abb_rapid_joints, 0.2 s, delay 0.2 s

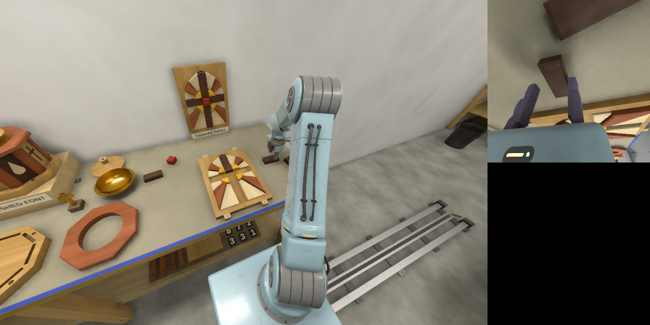R joints 29 36 5 101 -18 51 -121, 524 -225 885, -1 0 -100, -100 7 1, 48. Torso joints 466. Base. Head -22 45. Camera 15 154 1457, 66 -27 -71, -38 -92 0
MoveAbsJ [29.1,35.5,4.9,101.2,-18.0,51.0,-121.3], vmax, fine, tool0;
g_MoveTo 47.8;
Set_torso [466.3];
Set_base [0.0,0.0,0.0];
Set_head [-22.4,44.8];

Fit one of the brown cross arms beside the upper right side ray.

MoveAbsJ [28.9,36.7,5.2,102.2,-17.2,48.0,-120.2], vmax, fine, tool0;
Set_base [0.0,-0.1,0.0];
